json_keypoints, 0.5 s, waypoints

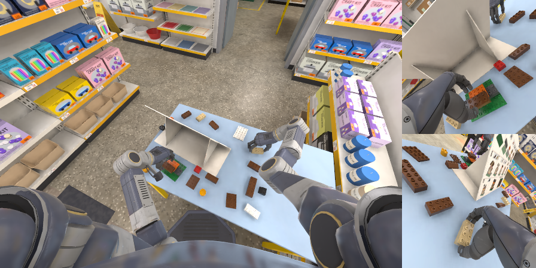R 490 -320 781, 0 -1 -100, 11 99 -1, 61, tips 15 8 124, 24 85 126, 6 84 126, -10 41 66, -21 39 60. L 380 167 848, 0 0 -100, -83 56 0, 43, tips 15 -18 124, 24 -76 125, 7 -75 125, -10 -40 66, -21 -40 59. Base. Head 0 56. Camera 104 -1 1513, 56 0 -83, 0 -100 0
{"right": {"points": [490.5, -319.8, 901.3, 485.9, -360.8, 781.5, 494.8, -280.1, 781.1], "thumb": [15.3, 8.3, 124.1], "index": [24.1, 84.5, 125.5], "middle": [5.8, 84.5, 125.6], "ring": [-9.7, 40.6, 65.7], "little": [-21.3, 39.0, 59.9]}, "left": {"points": [381.0, 167.5, 967.8, 354.5, 185.1, 847.9, 406.3, 149.9, 847.7], "thumb": [15.1, -17.8, 124.4], "index": [24.0, -75.7, 125.0], "middle": [6.9, -75.2, 125.4], "ring": [-10.1, -40.0, 66.0], "little": [-21.2, -39.6, 59.2]}, "base": [0.0, 0.0, 0.000], "head": [0.001, 0.977]}

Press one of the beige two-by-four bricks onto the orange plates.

{"right": {"points": [480.9, -319.6, 933.9, 477.3, -351.2, 814.1, 484.1, -289.1, 813.8], "thumb": [18.2, 48.6, 115.1], "index": [22.6, 64.9, 122.9], "middle": [5.7, 64.9, 120.8], "ring": [-9.7, 40.5, 60.9], "little": [-20.1, 39.0, 55.1]}, "left": {"points": [402.3, 198.0, 980.2, 374.1, 211.3, 860.2, 430.6, 185.1, 860.2], "thumb": [15.3, -17.4, 124.4], "index": [23.9, -75.5, 124.9], "middle": [6.9, -75.1, 125.4], "ring": [-10.2, -40.7, 65.3], "little": [-21.0, -39.6, 59.2]}}
